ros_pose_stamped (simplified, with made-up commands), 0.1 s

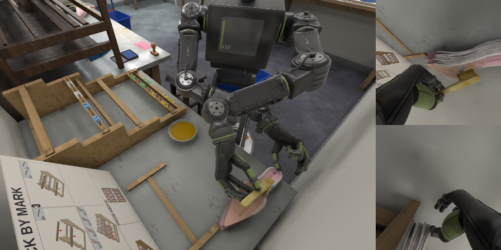R 531 251 853, 96 6 -27, -4 99 10, 40, tips 14 19 124, 23 74 125, 6 75 125, -10 40 66, -21 39 60. L 673 135 934, 46 88 -10, -49 35 80, 4, tips 14 -39 123, 22 -56 127, 3 -60 126, -12 -61 123, -28 -65 110. Base. Camera 901 40 1387, -63 -21 -75, -31 95 -1
right_pose: {position: {x: 0.5311, y: 0.2511, z: 0.8527}, orientation: {x: 0.016, y: 0.797, z: 0.051, w: 0.602}}
right_gripper: {position: 0.0403}
right_thumb: {thumb_x: 0.0141, thumb_y: 0.0192, thumb_z: 0.1240}
right_index: {index_x: 0.0234, index_y: 0.0744, index_z: 0.1252}
right_middle: {middle_x: 0.0060, middle_y: 0.0746, middle_z: 0.1249}
right_ring: {ring_x: -0.0099, ring_y: 0.0400, ring_z: 0.0661}
right_little: {little_x: -0.0215, little_y: 0.0390, little_z: 0.0597}
left_pose: {position: {x: 0.6727, y: 0.1353, z: 0.9337}, orientation: {x: -0.055, y: 0.739, z: 0.569, w: 0.357}}
left_gripper: {position: 0.0037}
left_thumb: {thumb_x: 0.0139, thumb_y: -0.0394, thumb_z: 0.1231}
left_index: {index_x: 0.0215, index_y: -0.0564, index_z: 0.1271}
left_middle: {middle_x: 0.0030, middle_y: -0.0598, middle_z: 0.1262}
left_ring: {ring_x: -0.0122, ring_y: -0.0610, ring_z: 0.1227}
left_little: {little_x: -0.0279, little_y: -0.0647, little_z: 0.1096}
base: {forward: 0.0000, left: 0.0000, turn_left: 0.000}

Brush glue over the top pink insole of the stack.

right_pose: {position: {x: 0.5319, y: 0.2492, z: 0.8494}, orientation: {x: 0.018, y: 0.799, z: 0.052, w: 0.599}}
right_gripper: {position: 0.0424}
right_thumb: {thumb_x: 0.0222, thumb_y: 0.0173, thumb_z: 0.1251}
right_index: {index_x: 0.0234, index_y: 0.0746, index_z: 0.1252}
right_middle: {middle_x: 0.0060, middle_y: 0.0748, middle_z: 0.1249}
right_ring: {ring_x: -0.0099, ring_y: 0.0400, ring_z: 0.0662}
right_little: {little_x: -0.0212, little_y: 0.0391, little_z: 0.0598}
left_pose: {position: {x: 0.6831, y: 0.1318, z: 0.9373}, orientation: {x: -0.048, y: 0.739, z: 0.570, w: 0.356}}
left_gripper: {position: 0.0000}
left_thumb: {thumb_x: 0.0156, thumb_y: -0.0502, thumb_z: 0.1186}
left_index: {index_x: 0.0207, index_y: -0.0476, index_z: 0.1244}
left_middle: {middle_x: 0.0050, middle_y: -0.0568, middle_z: 0.1242}
left_ring: {ring_x: -0.0120, ring_y: -0.0584, ring_z: 0.1218}
